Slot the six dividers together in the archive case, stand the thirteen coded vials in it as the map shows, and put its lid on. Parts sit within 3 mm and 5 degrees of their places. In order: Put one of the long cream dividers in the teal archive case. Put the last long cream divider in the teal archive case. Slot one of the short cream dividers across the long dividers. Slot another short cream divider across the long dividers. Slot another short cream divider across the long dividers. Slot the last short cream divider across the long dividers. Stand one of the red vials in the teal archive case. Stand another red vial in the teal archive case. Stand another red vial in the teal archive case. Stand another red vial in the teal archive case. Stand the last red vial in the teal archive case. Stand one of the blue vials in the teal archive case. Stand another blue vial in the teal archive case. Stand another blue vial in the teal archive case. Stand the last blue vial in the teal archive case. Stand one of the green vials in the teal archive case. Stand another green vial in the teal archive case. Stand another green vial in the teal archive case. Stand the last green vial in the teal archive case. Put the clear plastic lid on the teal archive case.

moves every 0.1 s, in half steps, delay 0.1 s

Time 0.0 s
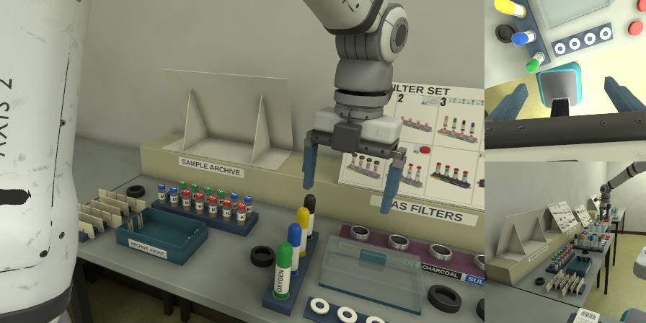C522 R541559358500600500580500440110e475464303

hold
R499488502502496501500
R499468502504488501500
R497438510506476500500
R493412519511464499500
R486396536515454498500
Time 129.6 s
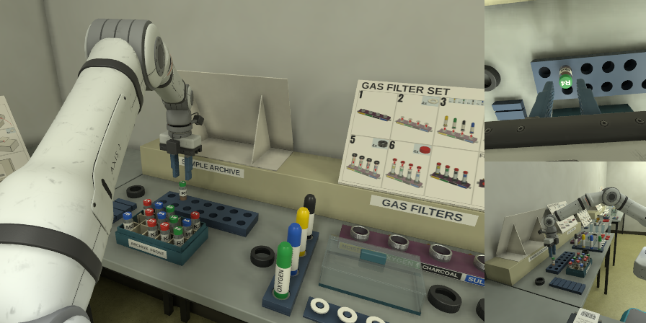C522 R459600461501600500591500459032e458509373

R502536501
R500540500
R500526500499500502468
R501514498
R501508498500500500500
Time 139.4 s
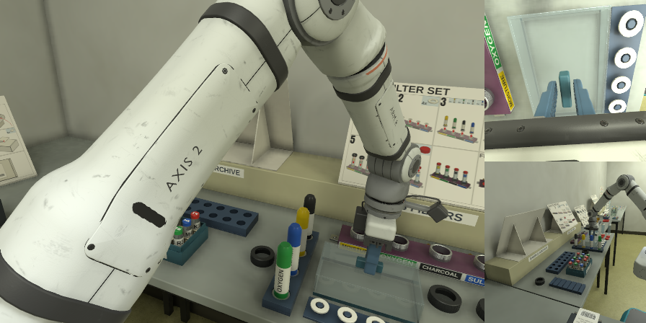C522 R567609378500600500461500408019e512491332

hold
hold
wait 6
R500478500
R498456499
R496424499
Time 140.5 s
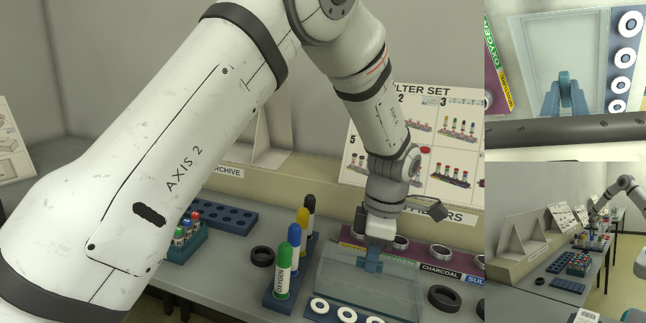C522 R567608378500600500462500408014e512490332

R494402500
R493386502
R486384504
R475388508
R461396512
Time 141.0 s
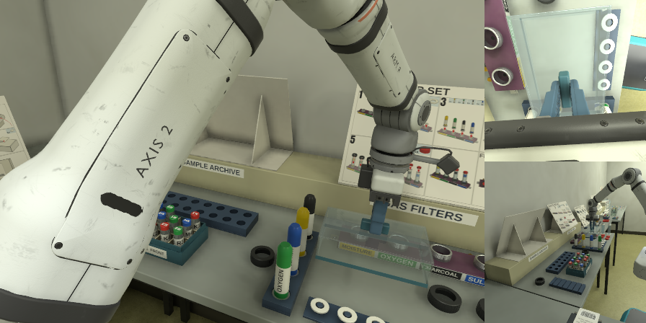C522 R566584379500600500462500408014e503481326

R436422522
R413454530500502500500
R397482536
R392494537
R390500536
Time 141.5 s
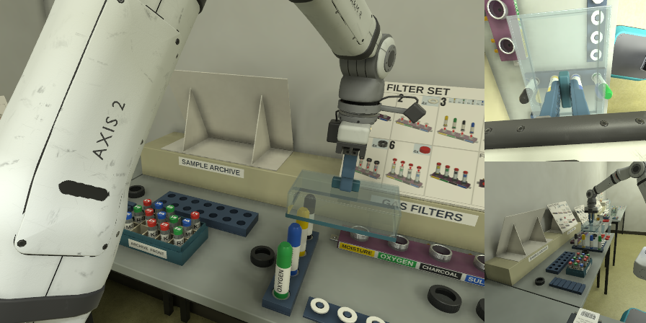C522 R548567385500600500461500408014e489473322

R390502536
R390504536
R390502536
R390504536
R390504536499502502500
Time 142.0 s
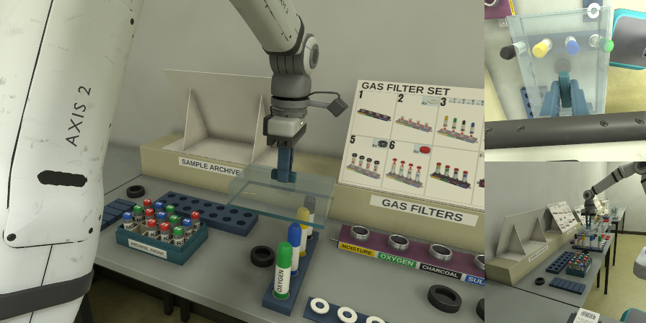C522 R520568394501600500461500408014e477469321

R390508538
R390510538
R390512536
R392512537
R392516537
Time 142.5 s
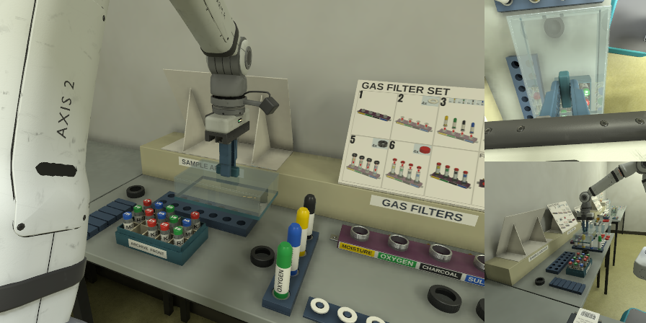C522 R495570403500600499460500408014e468469324

R392520537
R395526535502502501500
R399534534
R410546531
R427554525
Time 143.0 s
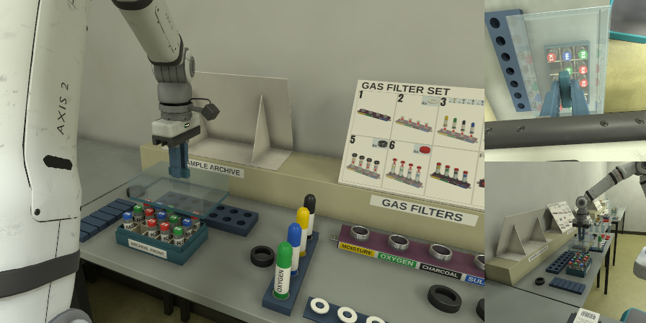C522 R465577413501600500459500409014e460472332

R455546514
R479532507
R496516501
R500506500
R500502500
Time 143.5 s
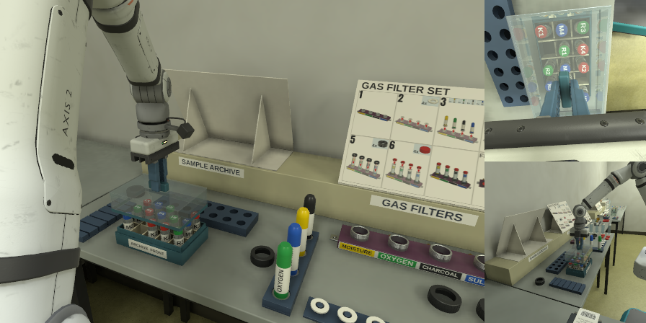C522 R454587416500600500459500409014e456476339

R500500500
hold
hold
R501530496
R504560495
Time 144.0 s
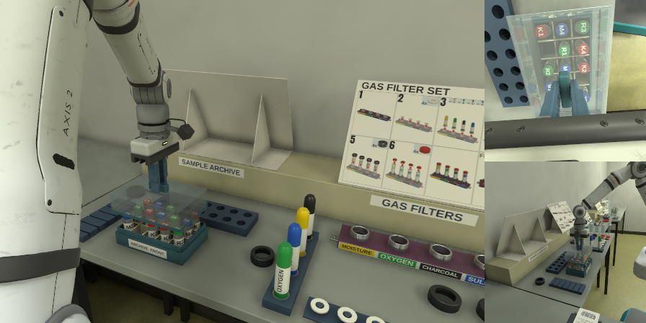C522 R454587417500600500459500409014e456476339

R503562497
R500536500
R499520498
R501516498
R500514500
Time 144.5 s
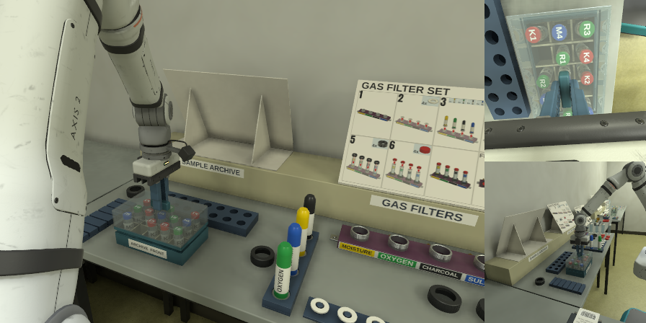C522 R454599416500600500459500409014e456479345

R500508500
hold
hold
R500500500500500500522
hold
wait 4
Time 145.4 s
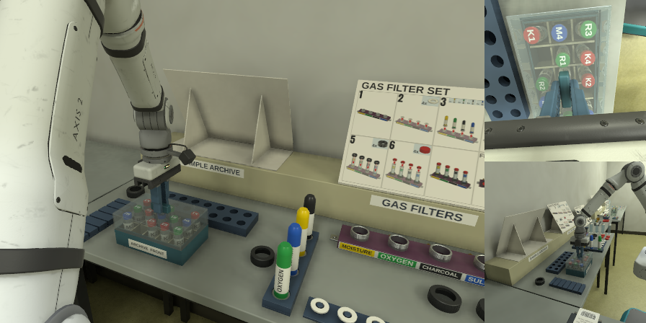C522 R454601416500600500459500409014e456480346

hold
hold
hold
hold
R500488500
R500468500
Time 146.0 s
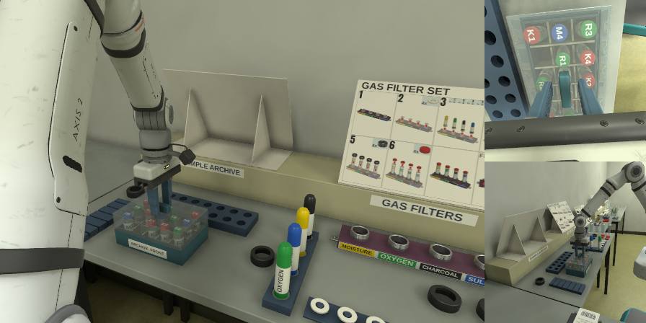C522 R454601416500600500459500409036e456480346

R500436500500500500534
R501408498
R501404498
R500426500
R500458500
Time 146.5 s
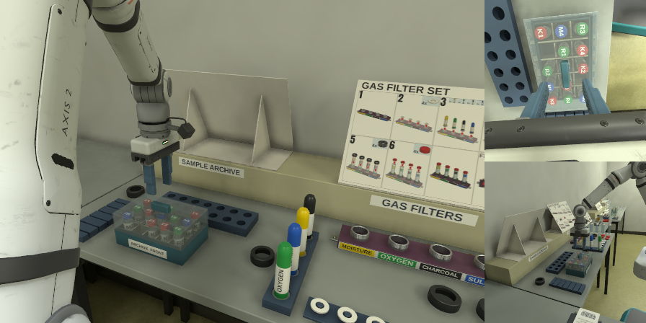C522 R454584416500600500459500409053e456475337

R499482502
R500492500
R500498500
hold
hold
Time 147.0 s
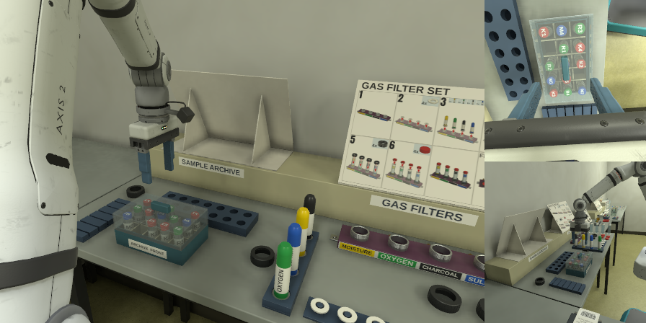C522 R454578416500600500459500409070e456473335

hold
hold
R500502500
hold
hold
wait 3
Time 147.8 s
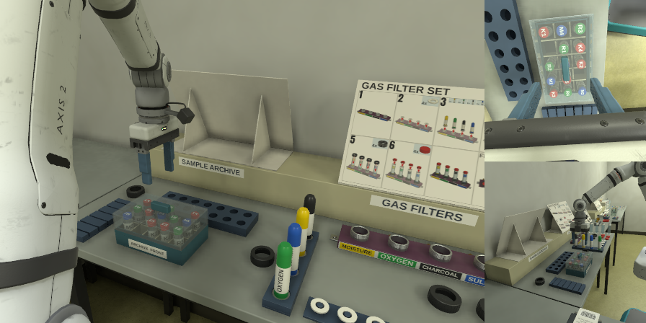C522 R454579416500600500459500409070e456473335

hold
hold
hold
hold
hold
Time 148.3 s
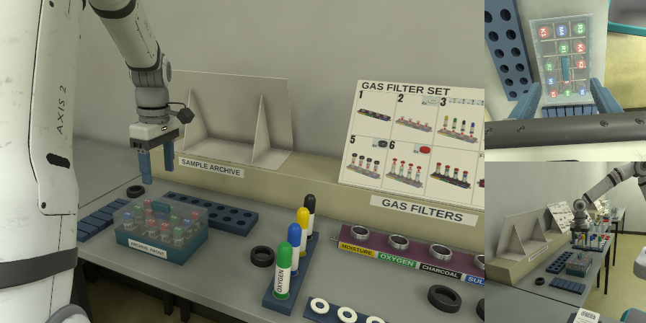C522 R454579416500600500459500409070e456473335

done
